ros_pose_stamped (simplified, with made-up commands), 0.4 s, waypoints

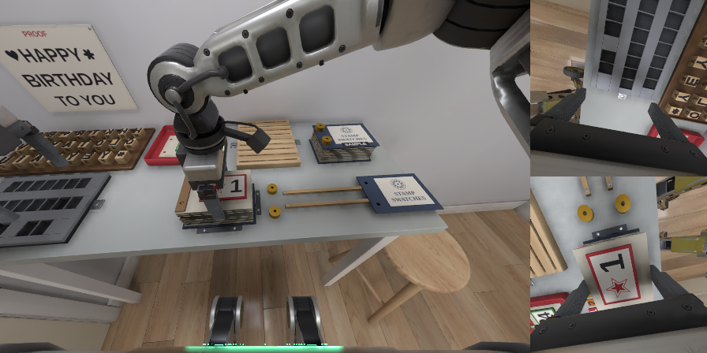R 335 90 54, 0 0 -100, -100 -8 0, 100. L 314 404 99, 0 0 -100, 100 7 0, 110. Base. Head 0 49. Camera 118 0 342, 66 0 -75, 0 -100 0
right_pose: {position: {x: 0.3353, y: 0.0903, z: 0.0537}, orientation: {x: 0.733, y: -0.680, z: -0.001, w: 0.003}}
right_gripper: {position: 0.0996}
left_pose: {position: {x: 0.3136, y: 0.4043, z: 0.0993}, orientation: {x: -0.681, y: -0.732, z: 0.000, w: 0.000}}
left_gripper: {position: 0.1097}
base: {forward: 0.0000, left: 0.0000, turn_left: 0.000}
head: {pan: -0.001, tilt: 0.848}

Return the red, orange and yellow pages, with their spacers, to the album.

right_pose: {position: {x: 0.3352, y: 0.0905, z: 0.0449}, orientation: {x: 0.730, y: -0.683, z: 0.002, w: -0.003}}
right_gripper: {position: 0.1100}
left_pose: {position: {x: 0.3131, y: 0.4046, z: 0.0995}, orientation: {x: -0.682, y: -0.732, z: 0.001, w: -0.002}}
base: {forward: 0.0000, left: 0.0000, turn_left: -0.001}
head: {pan: -0.004, tilt: 0.847}
